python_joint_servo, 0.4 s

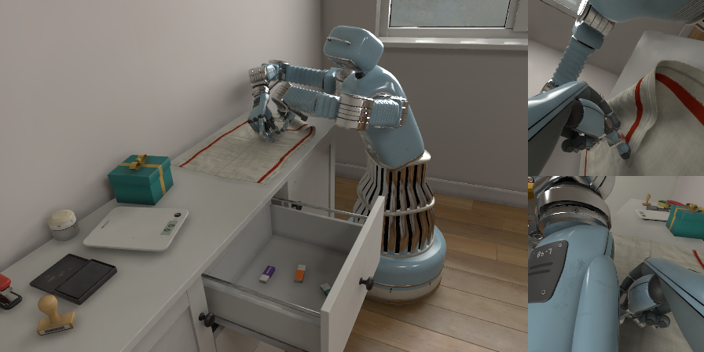R joints 109 63 -61 110 -68 56 -151, 525 71 243, -51 14 -85, 53 83 -19, 14, tips 17 61 127, 16 115 127, 6 69 81, -9 63 71, -20 61 62. L joints -55 137 95 115 148 -47 -85, 465 -16 241, 36 -23 -90, 52 86 -1, 15, tips 17 -61 127, 16 -115 127, 7 -70 82, -10 -63 71, -21 -61 62. Torso joints 93. Camera 699 1405 806, -8 -88 -48, -99 13 -7
right.servo_j([1.903, 1.105, -1.065, 1.914, -1.192, 0.984, -2.640])
right.gripper.move(0.014)
right.move_thumb(0.017, 0.061, 0.127)
right.move_index(0.016, 0.115, 0.127)
right.move_middle(0.006, 0.069, 0.081)
right.move_ring(-0.009, 0.063, 0.071)
right.move_little(-0.020, 0.061, 0.062)
left.servo_j([-0.959, 2.395, 1.658, 2.016, 2.578, -0.813, -1.490])
left.gripper.move(0.015)
left.move_thumb(0.017, -0.061, 0.127)
left.move_index(0.016, -0.115, 0.127)
left.move_middle(0.007, -0.070, 0.082)
left.move_ring(-0.010, -0.063, 0.071)
left.move_little(-0.021, -0.061, 0.062)
torso.move(0.093)

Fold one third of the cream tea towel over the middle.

right.servo_j([1.893, 1.104, -1.072, 1.920, -1.203, 0.977, -2.640])
right.gripper.move(0.013)
right.move_thumb(0.016, 0.062, 0.127)
right.move_middle(0.007, 0.068, 0.081)
left.servo_j([-0.966, 2.398, 1.653, 2.016, 2.576, -0.808, -1.497])
left.gripper.move(0.002)
left.move_thumb(0.016, -0.069, 0.126)
left.move_index(0.017, -0.105, 0.126)
left.move_middle(0.007, -0.069, 0.078)
left.move_ring(-0.010, -0.063, 0.067)
left.move_little(-0.020, -0.061, 0.058)
